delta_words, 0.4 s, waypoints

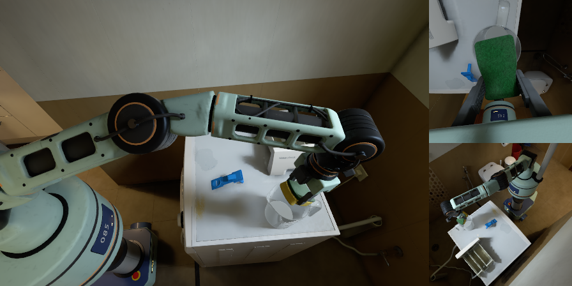R 204 512 207, -16 99 -5, 28 -1 -96, 49. Camera 733, -2 81 59, 100 2 0

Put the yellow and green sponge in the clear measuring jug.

R down 84 away 3 tipaway 0 close 2
